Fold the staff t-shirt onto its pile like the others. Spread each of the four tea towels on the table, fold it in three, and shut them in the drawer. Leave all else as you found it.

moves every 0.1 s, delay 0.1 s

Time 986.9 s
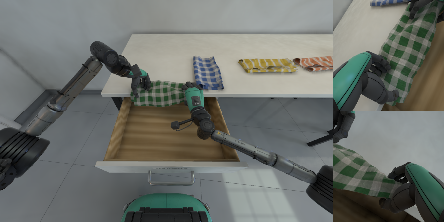C552 R520593349488558580491419558034t515522625i521571626m504571626r487571621l473571609e601577250 L470586347496600494444493417052t515487625i521420625m504420625r487419622l473417610e406566270 E500535

R500494496t501513497i500490498m500495498r500492500l500494500e504495501
R501495496l500494500
R500494496t501511498
R500495497t500507499i500496499m500497500r500497500l500497500
R500495498t500506499i500496499m500497500l500497500 Li500499500m500498501
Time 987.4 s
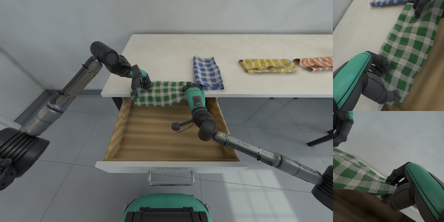C552 R520591347488558580491419558015t516534622i521561624m504566624r487563621l473565609e602575250 L470586347496600494444493417052t515487625i521420625m504420625r487419622l473417610e406566270 E500535

R501495498t500501500i500498500r500497500l500497500
R500495498t500498501i500500501r500497500l500497500
R500496498t499495501r500497500l500497500
R500496499t499496502i500501501m500499501
R501496499t499496501r500498500
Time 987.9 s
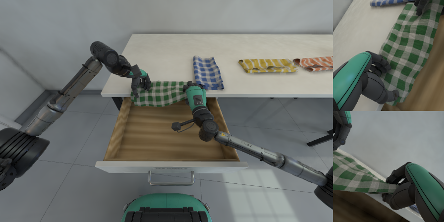C552 R520588346488558580491419558011t516535622i521559624m504563624r487559621l473561609e603575250 L470586347496600494444493417052t515487625i521420625m504420625r487419622l473417610e406566270 E500535

R501497499l500499500
R500498499m500499500r500498500l500498500 Li500499501
Lm499498502
hold
Rt500499500 Lm500498501
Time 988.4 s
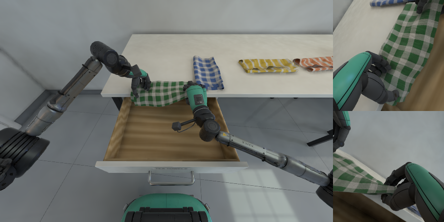C552 R521587345488558580491419558015t515531624i521560625m504562625r487556622l473558609e603574250 L470586347496600495444493417052t515487625i521420626m504420626r487419622l473417610e406566270 E500535

Li500499500
R500501500t501507499i500496499m500498500
R500502499t502519494i500490497m500495498
R501502498t503528489i499486495m500492497
R501502497t503524489i499487495m500493497r500498500l500499500 Li500499499m500497500
R500503497i499487495m500494498l500498500
R500503497t503523489i500485494m501494498r500498500
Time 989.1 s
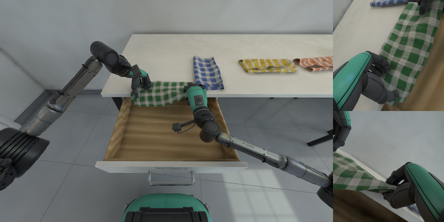C552 R521587345488558580491419558001t516541621i520556624m504557623r487556622l473558609e604574249 L470586347496600494444493417052t515487625i521420626m504420626r487419622l473417610e406566270 E500535

R500502498t503524488i500483493m501493498r500498500l500498500
Rt503525488m501492498l500498500
Rt503526487i499482493m500492497r500498500l500498500
Rm500492497r500498500l500498500 Lm500498501
Rt503527486i498481492m500491496r500498500l500498500 Li501499501
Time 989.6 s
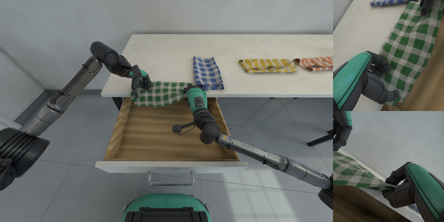C552 R521588344488558580491419558000t517541622i523556625m504556624r487552622l473554609e604574248 L470586347496600494444493417052t515487625i521419625m504419625r487419622l473417610e406566270 E500535

Rr500498500
hold
Ri492484493m501491496l500499500
Rt503525487r500499500
Rm501491496l500499500 Li500499500
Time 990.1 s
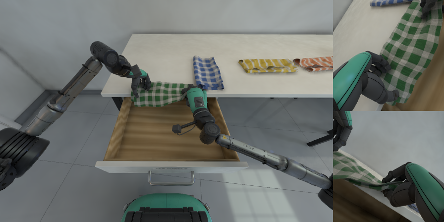C552 R521588344488558580491419558000t516545621i528553625m504555624r487550622l473552609e604575248 L470586347496600494444493417052t515487625i521420626m504419625r487419622l473417610e406566270 E500535

Ri493482492l500499500 L500504499t500504500i500495500m500494501r500496500l500496500
Rm501490496r500499500 L499500498499500501500t500510500i500488500m500487501r500490500l500493499
Ri493481492l500499500 L499495496501499500500t500515500i500480499m500479500r500485500l500490498
L499486494503498498500t500517499i500475497m500474498r500485499l500488496
Rt503525487r500499500 L498480491504496497500t500517498i500486498m500477497r500486500l500488495
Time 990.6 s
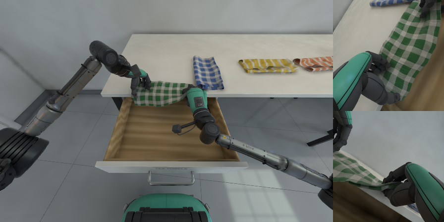C552 R521588344488558580491419558000t516545621i527554626m504555625r487549622l473551609e604574248 L470585346496600495444494417073t515496625i521408626m504407626r487410622l473410609e406566270 E500535

Rm500489495l500499500 L498483488506495496500i500496500m500492499l500491495
Rt503526486 L498491487509494496500i500500501m500502501r500494500l499494497
Ri491482492 L498498487511494496500r500497500
Rr500499500 L498499488511494495500m500504501l499497498
Rt504526486l500499500 L498501487511494495500
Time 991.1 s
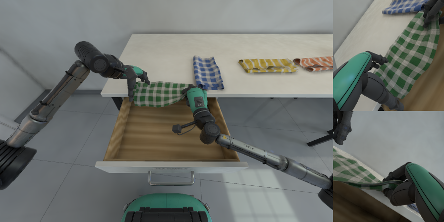C552 R521588344488558580491419558000t515545622i527553626m503555625r487548622l473550609e604574248 L469579340504599510453511412096t515513623i521395625m504392625r487394622l472397603e398569260 E500535

Ri492481491 L498502487512494495500
L498502487512494495500
Ri493480491m502489495 L498503488511494495500
L498503488511494495500
Ri495478490 L498505488512494495500
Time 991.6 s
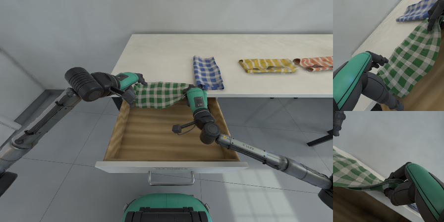C552 R521588344488558580491419558000t514546622i524555627m503555625r487548622l473549609e604574248 L468580335510595531464533412096t515513623i521396625m504394625r487393622l472399604e392573247 E500535

L499505488512494495500
Rt505526486 L499506489511494495500
L499506490510495496500
L499506492509495497500
L500505494506497498500
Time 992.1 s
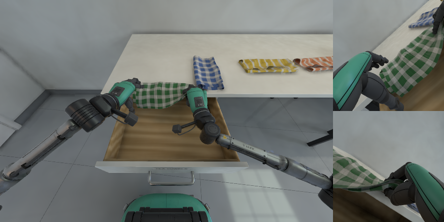C552 R521588344488558580491419558000t514546622i524555627m503555626r487548622l473549609e604574248 L468582330514585550476552418096t515513623i521396625m504394625r487393622l472399604e391578233 E500535

L500503497504498498500
hold
hold
hold
Le492490507
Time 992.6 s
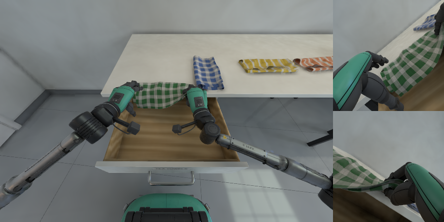C552 R521588344488558580491419558000t514546622i524555627m503555626r487548622l473549609e604574248 L467583329514582555480557420096t515513623i521396625m504394625r487393622l472399604e392579230 E500535

Le483478513
Le480470517
Le482469516
Le485470515
Le487472514
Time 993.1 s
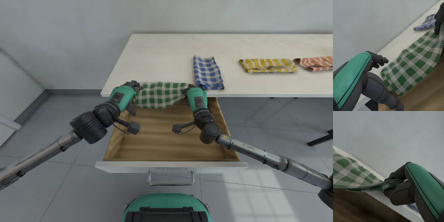C552 R521588344488558580491419558000t514546622i524555627m503555626r487548622l473549609e604574248 L468583329514582555480557420096t515513623i521396625m504394625r487393622l472399604e385569236 E500535

Le490474514
Le492475513
Le493476512
Le495478510
Le497484508
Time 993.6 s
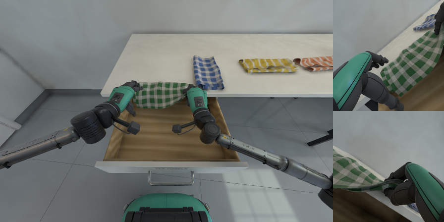C552 R521588343488558580491419558000t514546622i524555627m503555626r487548622l473549609e604574248 L468583329514582555480557420096t515513623i521396625m504394625r487393622l472399604e379554244 E500535

L499499500
hold
hold
hold
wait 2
L500501501501499500500
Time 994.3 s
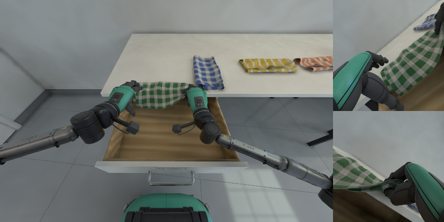C552 R521588343488558580491419558000t514546622i524555627m503555626r487548622l473549609e604574248 L467583329514583554480556420096t515513623i521396625m504394625r487393622l472399604e379552244 E500535

L500503501503498500500
L500507502505497499500
L501510504507496499500
L501512506509496498500
L501513507510495498500
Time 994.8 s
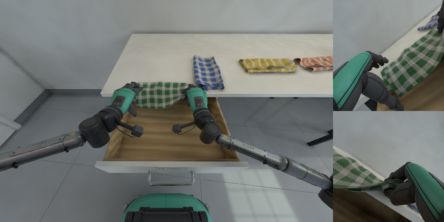C552 R521588343488558580491419558000t514546622i524555627m503555626r487548622l473549609e604574248 L467586331512577563485564425096t515513623i521396625m504394625r487393622l472399604e381557244 E500535

L501514508511495498500
L502514509511494498500
L502514510510495498500
L501513510509495499500
L501513512e510510506
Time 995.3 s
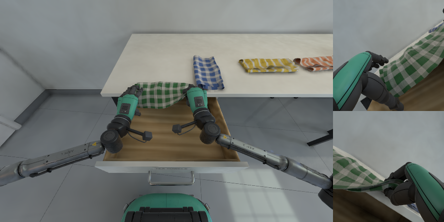C552 R521588343488558580491419558000t514546622i524555627m503555626r487548622l473549609e604574248 L468592336509565575493576435096t515513623i521396625m504394625r487393622l472399604e385565245 E500535

L502512513502499500500
L502510514
L502509512
L500505509
L500503505
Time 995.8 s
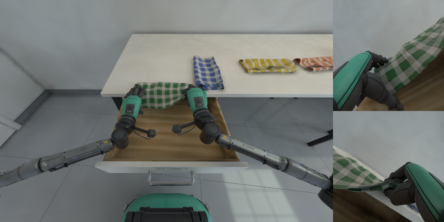C552 R521588343488558580491419558000t514546622i524555627m503555626r487548622l473549609e604574248 L469598343508563578494578438096t515513623i521396625m504394625r487393622l472399604e390570248 E500535

L500501502
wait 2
L500501500
hold
L500503500
L500504500
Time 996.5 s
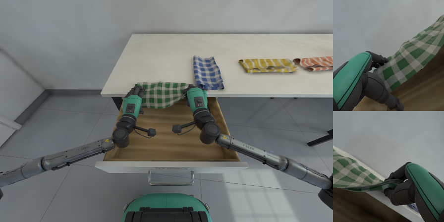C552 R521588344488558580491419558000t514546622i524555627m503555626r487548622l473549609e604574248 L469599343508562578494578438096t515513623i521395625m504394625r487393622l472399604e391571248 E500535

L500504501500500500500
hold
L500502503
L500502504
L500502506m500502500
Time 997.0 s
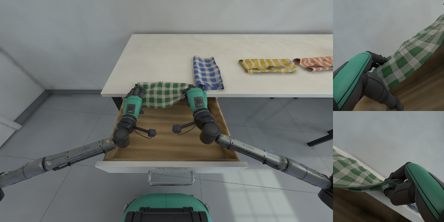C552 R521588344488558580491419558000t514546622i524555627m503555626r487548622l473549609e604574248 L469599344508562578494579439096t515513623i521394624m504392625r487393622l472399604e391571249 E500535

L500502507m500503500
L500502508m500503501
L500502508
L500502506m500503501r501500499
L499502504i500501500m500504501
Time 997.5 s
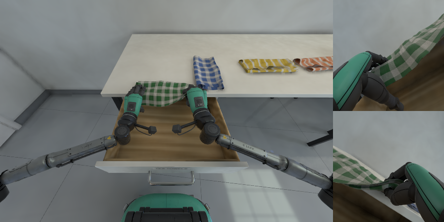C552 R521588344488558580491419558000t514546622i524555627m503555626r487548622l473549609e604574248 L469599347508562578494579439096t515513623i521394624m504392625r487393622l472399604e392572250 E500535

hold
hold
Lm500504501r500500501
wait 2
L500501501
L500499501
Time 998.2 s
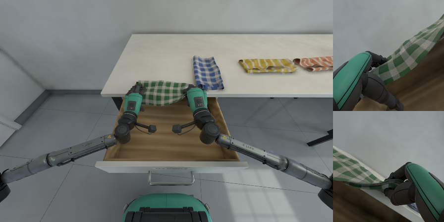C552 R521588344488558580491419558000t514546622i524555627m503555626r487548622l473549609e604574248 L469599348508561578494579439096t515513623i521395624m504393625r488393622l472399604e392572250 E500535

L499495501i500499499
L499491500
L499489502i500496498
L500490504i500496498m500498499
L501492508i500496499
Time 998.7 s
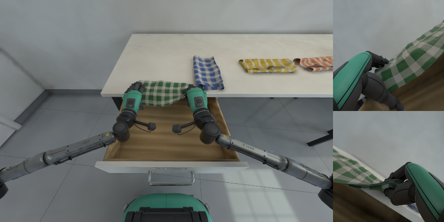C552 R521588343488558580491419558000t514546622i524555627m503555626r487548622l473549609e604574248 L468596348508562578494578438096t515513623i521398625m504397626r488393622l472399604e392570250 E500535

L501494511e503496508
L500496511m500499500
L500498508m500499500
L501499504
L500499502
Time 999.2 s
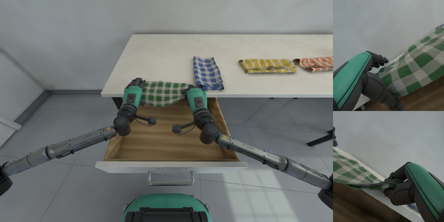C552 R521589344488558580491419558000t514546622i524555627m503555626r487548622l473549609e604575248 L469594353508562578494578438096t515513623i521395624m504394625r488393622l472399604e393569253 E500535

hold
hold
L500500499t500498501i500502501m500502500r499502500l500503501
L500499498t500493502i500507501m500507500r499507500l500507504
L500498497t500488501i500512501m500512500r500512500l500511505
Lt500487501i500512500m500512500r500511500l500511503
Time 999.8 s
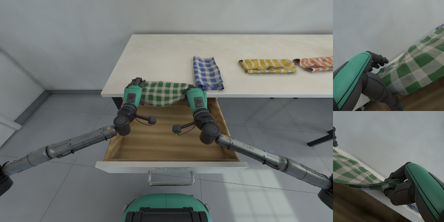C552 R521588344488558580491419558000t514546622i524555627m503555626r487548622l473549609e604574248 L469593353508562578494578438094t515509624i521401626m504398625r487398622l473405607e393569253 E500535

L500498498t500490500i500510499m500512500r500511500l500510502
L500497498i500510500m500512500r500511500l500511500
L500497498i500512500m500512500r500511500l500511500
L499497498t500498498i500512500m500512500r500511500l500510500
L499496497t500492499i500512500m500512500r500512500l500504500
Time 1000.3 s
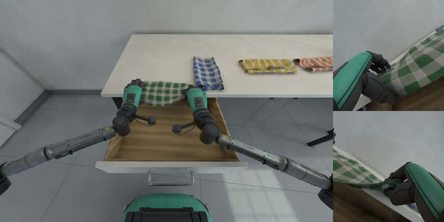C552 R521588344488558580491419558000t514546622i524555627m503555626r487548622l473549609e604575248 L469592352508562578494578438062t515496625i521419626m504418625r487416622l473423609e392569253 E500535

L500496497t500489500i500505500m500511500r500512500l500503500
L500496497t500488500i500505500m500505500r500506499
L500496496t500488500i500503500m500503500r500504499
L500496496t500499500i500501500r500503500l500503500
L500496496t501494499i500505499m500504499r500508500l500507500
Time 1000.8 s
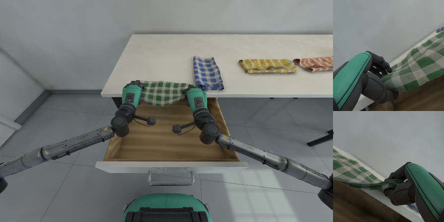C552 R521588344488558580491419558000t514546622i524555627m503555626r487548622l473549609e604574248 L469591350508562578494578438037t515482625i521430625m504430625r487429621l473428609e391568252 E500535

L500497497t501494499i500506499m500505499r500508500l500507500
L500497497t501492499
L500496497t500493499i500504500m500504500r500503500l500503500
L499496497t500493499i500504500m500504500r500503500l500503500
L499497497t500493499i500505499m500504500r500503500l500504500
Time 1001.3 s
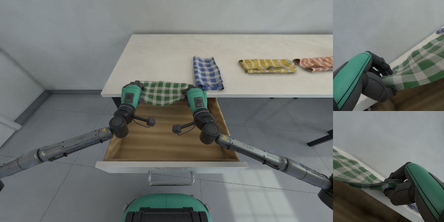C552 R521588344488558580491419558000t514546622i524555627m503555626r487548622l473549609e604575248 L469589348508562578494578438023t516474623i521436625m504436624r487438621l473436610e390568251 E500535

L500497497t500492499i500506499m500505500r500504500l500504500
L500497497i500505499r500504500l500504500
L500497498t500499500i500502500m500503500r500504500l500504500
L500497498t500502501i500501501m500502500r500504500l500504500
Lt500504501m500502500r500503500
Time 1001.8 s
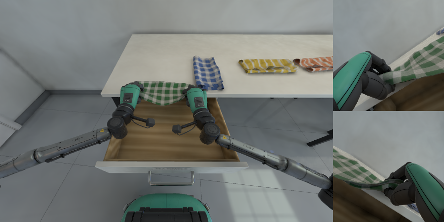C552 R521588344488558580491419558000t514546622i524555627m503555626r487548622l473549609e604575248 L468588347508562578494578438009t516466622i521443624m504442625r487444622l473442610e389567251 E500535

L500498498r500503500l500503500
Lt499502501m500502500r500503500
L500499499l500502500
hold
Lr500501500l500502500
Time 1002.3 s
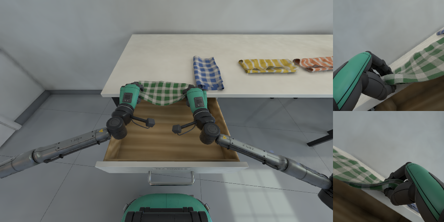C552 R521589344488558580491419558000t514546622i524555627m503555626r487548622l473549609e604575248 L468587347508562578494578438011t515470624i521443625m504444625r487448622l473446610e389567250 E500535

hold
Lt500497499i500502500m500501500r500501500
L500500498t501487496i500507498m500504499
L499501496t503476491i499513495m500507497
L499502495t503476491i499513495m500507497r500501500
L499502496t503479491i499512495m500507497l500501500
L500502497t503478490i500514494m501507497r500502500l500502500
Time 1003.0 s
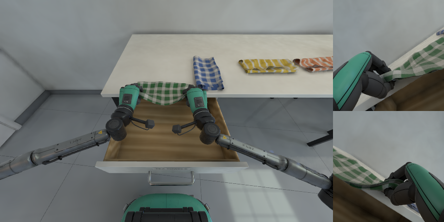C552 R521588344488558580491419558000t514546622i524555627m503555626r487548622l473549609e604575248 L468587345508562578494578438000t515462622i520447624m504447624r487449622l473448610e389567250 E500535

Lt503476489i500516494m501508497r500503500l500503500
Lt503475489m501509497
Lt503474488i497517493m500510496
Lt503472486i495517492m500511495r500502499
Li496518492m501512495
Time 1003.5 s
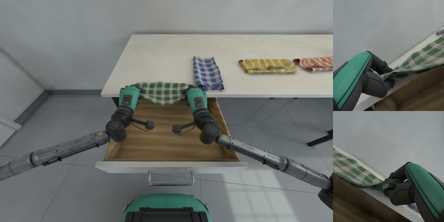C552 R521589344488558580491419558000t514546622i524555627m503555626r487548622l473549609e604575248 L468588345508562578494578438000t514461622i520447625m503448625r487452622l473451610e389567249 E500535

Lt505472486i499520491
hold
Lt504471486
R500498500 L499498500i498520491
R501496500499500500500 L499496500499500500500
R501492500497501499500 L499492501498500500500t505470485m500512494
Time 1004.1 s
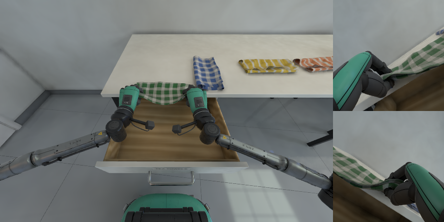C552 R521588344488558580491419558000t514546622i524555627m503555626r487548622l473549609e604574248 L468587345508562578494578438000t515461623i521448626m505449626r487453621l473451610e388567249 E500535

R502488500496501499500 L500489500496500500500i498520490
R502485500495502499500 L499485500495500500500i497521490m502512494
R502483499494502499500 L499483499495500501500t505469485e495488506
R502482499493502499500 L499483499495500501500
R502482499493501499500 L500483499495500501500
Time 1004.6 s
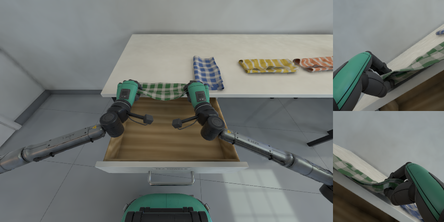C552 R522582343491565575491424565000t514546622i524555627m503555626r487548622l473549609e605571251 L468581344507568573493573432000t516461623i522448626m507450626r487453621l473451610e387562252 E500535

R501482498493501499500e503488510 L500482498494500500500m497512494
R501482497493501499500 L500482497494500501500
R501482496493501499500 L499482495494500501500
R501483495492501499500 L499483495494500501500
R501484495493501499500 L500484494494500500500
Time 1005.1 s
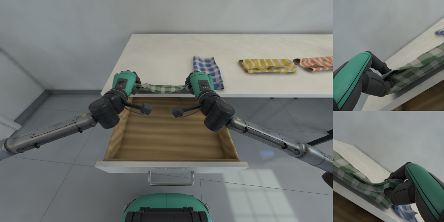C552 R522573342493574567492433574000t514546622i524555627m503555626r487547622l473549609e605566256 L468573342507575566492566425000t517461623i523448626m508450626r487453621l473451610e385557254 E500535

R500486495494501499500 L500486495495500500500
R500489497496501500500 L500490496496500501500
R500493498497500500500 L499493497
L500496498499500500500
R501499499
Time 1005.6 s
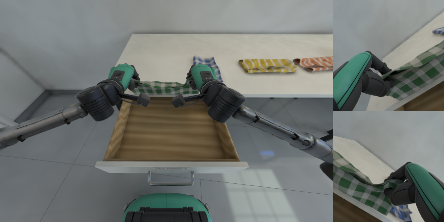C552 R522568340494580560492439579000t514546622i524555627m503555626r487547622l473549609e605564259 L467567340506580560492561421000t517461623i523448626m508450626r487453621l473451610e385555255 E500535

hold
hold
R501499497 L500500497
R502500493 L501500493
R504501488 L503501487
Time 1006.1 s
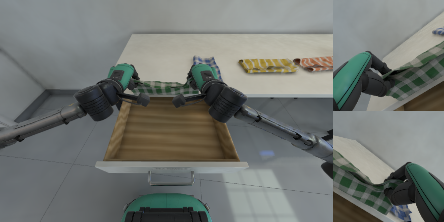C552 R523568338494580560492439579000t514546622i524555627m503555626r487547622l473549609e606564258 L468567339506580560492560421000t517461623i523448626m508450626r487453621l473451610e385555255 E500535

R506502485 L505503484
R507504486 L506505485
R508508491 L507509490e503503502
R508514496 L508514496
R509519499e509496489 L509519499
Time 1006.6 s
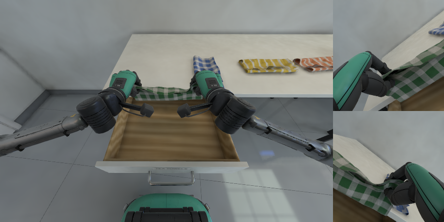C552 R526571333494580560492439579000t514546622i524555627m503555626r487547622l473549609e610563252 L471571333506580560492561421000t517461623i523448626m508450626r487453621l473451610e386557255 E500535

R509523500 L508524500
R508525500 L507524499
R506525501 L505525500
R505522502 L504522502
R504521505 L503522506
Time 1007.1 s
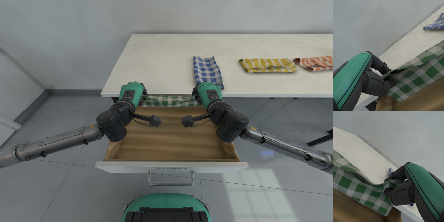C552 R530583334494580560492439579000t514546622i524555627m503555626r487547622l473549609e612564247 L475583334506580560492560421000t517461623i523448626m508450626r487453621l473451610e389563254 E500535

R503520508 L503521508
R502519510 L502519510
R501516510 L501516510e504503503
R501511508 L499511508
R500506505 L499506505
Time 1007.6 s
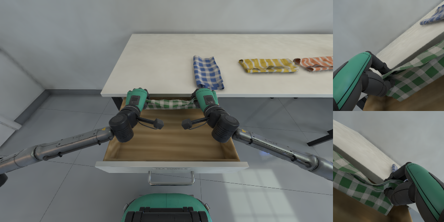C552 R531592338494580560492440579000t514546622i524555627m503555626r487547622l473549609e611566246 L476592338506580560492560421000t517461623i523448626m508450626r487453621l473451610e391566255 E500535

R500503502 L500503502
hold
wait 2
R500501500 L499501500
R500503501499500500500 L499503501
R500507501 L499507501499500500500
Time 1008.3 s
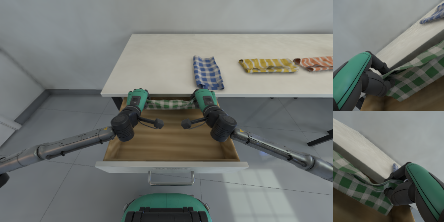C552 R530594339494580560492440579000t514546622i524555627m503555626r487547622l473549609e610568247 L476593339506580560492560421000t517461623i523448626m508450626r487453621l473451610e392567255 E500535

R501510501499500500500 L500510501498500500500
R501513501498500500500e499500501 L500513500
R501514500498500499500 L500514500498500501500
R500513498497500499500 L500514498497500501500
R500514495496500500500 L500514496496500501500
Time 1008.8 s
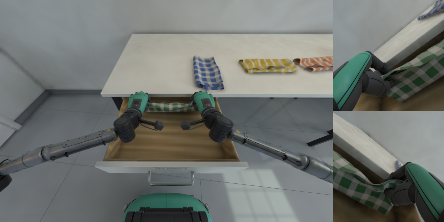C552 R531600339494582558491442581000t514546622i524555627m503555626r487547622l473549609e609569247 L476600339506582558492558419000t517461623i523448626m508450626r487453621l473451610e393568255 E500535

R500513493496500500500 L499513493496500500500
R500513491496500499500 L499512490496500500500
R500512489496500499500 L500511489496500500500
R500511489496500500500 L500511489496500501500
R501510489496500500500 L500511489496500501500
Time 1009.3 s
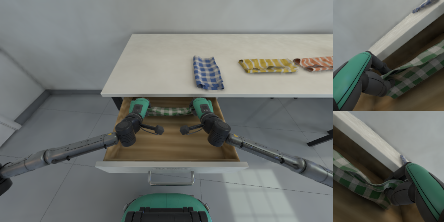C552 R530607335495585552491448585000t514546622i524555627m503555626r487547622l473549609e609570245 L476606335506585552492552415000t517461623i523448626m508450626r487453621l473451610e393570253 E500535

R501510489496500499500 L500510488496500501500e498499499
R501510488495500499500 L500510488495500500500
R501509487495500499500 L499509488495500500500
R500508487495500500500 L499509487495500501500
R500508487495500500500 L499508487496500501500
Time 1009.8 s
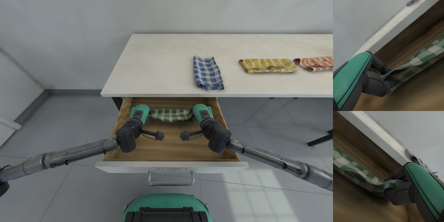C552 R531611329496589546491454588000t514546622i524555627m503555626r487547622l473549609e610569244 L476611329505589545491546411000t517461623i523448626m508450626r487453621l473451610e392569252 E500535

R500507489496500499500 L500507488496500501500
R500506490496500499500 L500506490496500501500
R500504492 L500504493497500500500
R501502495498500500500 L500502495498500500500
R501501497
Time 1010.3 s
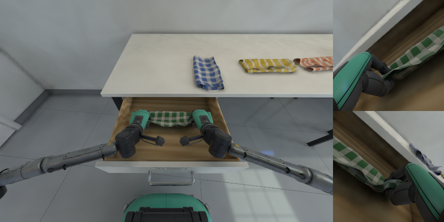C552 R531615323496592539491460591000t514546622i524555627m503555626r487547622l473549609e611569242 L476615323504592540491540409000t517461623i523448626m508450626r487453621l473451610e392570251 E500535

Re501497503
R500500500
hold
hold
Rt504520490i495483492m501492496r500503500l499503501 Lt502476489i497516493m496509495r500496501l499497500
